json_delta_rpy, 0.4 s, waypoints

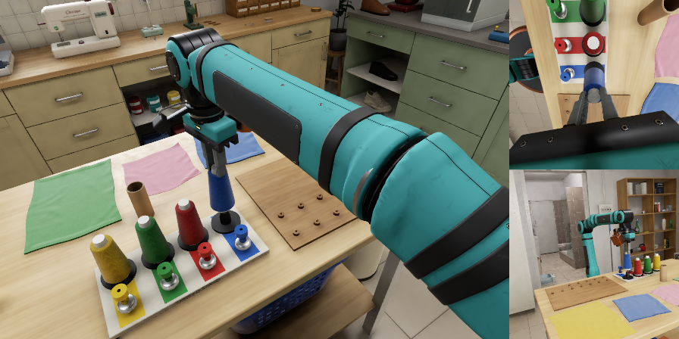R 494 -70 188, 0 0 -100, 100 -3 0, 23. Camera 68 211 579, 58 -53 -63, -71 -71 -6

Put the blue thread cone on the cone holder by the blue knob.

{"arm": {"position": {"x": -0.4, "y": 0.3, "z": -10.7}, "rotation": {"roll": -0.1, "pitch": -0.2, "yaw": 0.0}, "grip": 0.11}}
